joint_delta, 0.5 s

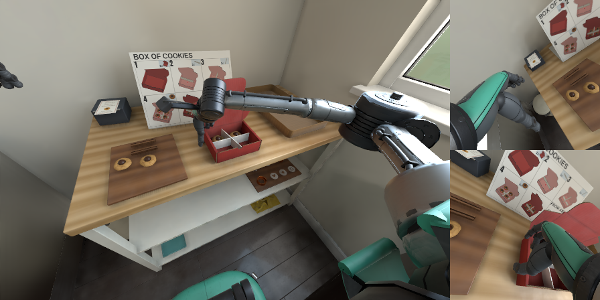R joints 93 45 -86 113 48 -78 80, 548 -99 96, 7 7 -99, 99 -13 6, 43, tips 15 7 124, 15 87 125, 6 44 74, -10 41 65, -22 39 59. L joints 101 62 -62 103 74 -90 37, 543 278 283, 1 0 -100, -100 0 -1, 96, tips 15 12 123, 21 -106 124, 4 -106 125, -13 -107 122, -28 -104 102. Torso joints 226. Base. Camera 144 -30 429, 65 -27 -71, -34 -94 5

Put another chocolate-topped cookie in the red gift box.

R479358513358609652245501t500500500i500500500m500500500r500499501l501499501 L500500500500500501500500 B500500500
